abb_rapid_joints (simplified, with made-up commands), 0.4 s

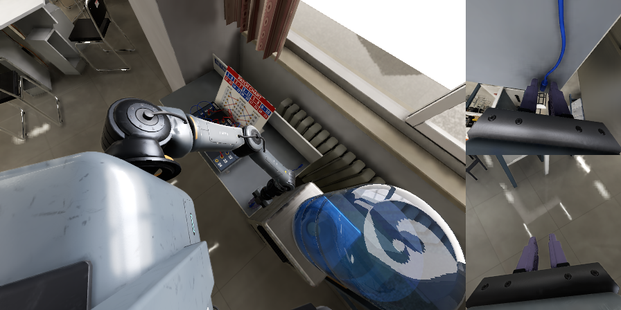R joints -2 3 -116 73 -36 -48 145, -278 33 820, -51 5 -86, -2 100 7, 24. L joints 47 10 -99 49 -68 8 -32, 301 79 818, -52 -20 -83, 36 -93 0, 24. Torso joints 637. Base. Head 74 69. Camera 175 54 1744, 10 35 -93, 96 -27 0
T_ROB_R: MoveAbsJ [-1.8,3.5,-116.1,73.2,-35.6,-47.8,145.2], v10, fine, tool0;
T_ROB_R: g_MoveTo 23.8;
T_ROB_L: MoveAbsJ [47.4,10.5,-98.9,48.9,-67.6,8.0,-32.4], v10, fine, tool0;
T_ROB_L: g_MoveTo 23.5;
Set_torso [636.6];
Set_base [0.0,0.0,0.0];
Set_head [74.1,68.7];

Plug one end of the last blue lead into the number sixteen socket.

T_ROB_L: g_MoveTo 0.0;
Set_base [0.1,0.3,0.0];
